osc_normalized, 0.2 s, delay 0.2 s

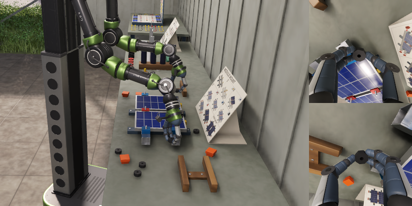R 594 -290 84, 0 0 -100, -72 69 -1, 21, tips 0 -18 144, 12 20 146, -12 19 146. L 484 232 111, 0 1 -100, 96 -28 0, 22, tips 0 19 144, 12 -21 146, -12 -20 146. Base. Camera 888 -1573 845, -26 87 -41, 95 31 5

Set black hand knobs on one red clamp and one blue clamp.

[-0.010, 0.175, 0.064, -0.003, 0.000, 0.302, 0.90, 0.000, 0.000, 0.000, 0.000, 0.000, 0.000, 0.000, 0.000, 0.000, 0.073, -0.344, 0.031, -0.003, 0.009, -0.121, 0.90, 0.000, 0.000, 0.000, 0.000, 0.000, 0.000, 0.000, 0.000, 0.000, 0.000, 0.000, 0.000]
